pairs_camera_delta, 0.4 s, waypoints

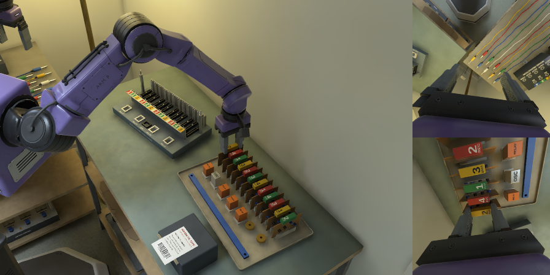R 77 25 1316, 0 72 70, -88 33 -34, 43. L -630 -316 1413, 0 72 69, -92 -28 29, 94. Base. Camera 1018, 0 -72 -69

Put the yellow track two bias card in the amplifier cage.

R: position x=-18 y=-70 z=-41 rotation rx=-0.1 ry=-0.7 rz=-0.8 grip=-13 | L: position x=+0 y=+0 z=+0 | base forward=+0 left=+0 turn_left=+0.0
